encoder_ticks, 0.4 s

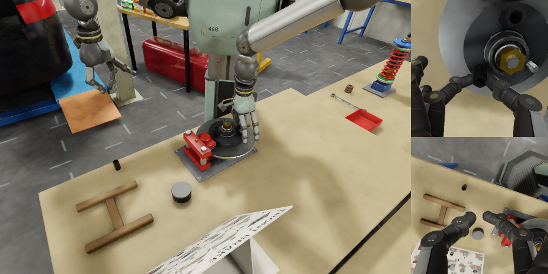R joints 148 62 -136 124 -84 24 -13, 413 -360 313, -1 0 -100, -91 41 0, 8, tips 0 -14 145, 23 102 129, 0 12 147, -23 102 130. L joints 113 13 -124 135 -56 -3 -123, 323 75 133, 1 2 -100, -84 -54 -2, 14, tips 0 17 144, 23 -77 145, 0 -14 146, -23 -79 144. Torso joints 798. Base. Camera 1030 42 707, -74 -10 -67, -14 99 1
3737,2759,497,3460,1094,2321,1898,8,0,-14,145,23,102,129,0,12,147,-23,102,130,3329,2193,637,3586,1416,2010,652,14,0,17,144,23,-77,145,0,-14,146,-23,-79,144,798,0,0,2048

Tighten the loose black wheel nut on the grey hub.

3736,2759,497,3460,1095,2320,1898,9,0,-14,145,23,102,129,0,13,147,-23,102,130,3334,2192,632,3584,1425,2016,604,17,0,19,144,23,-77,145,0,-15,146,-23,-79,145,799,0,0,2048
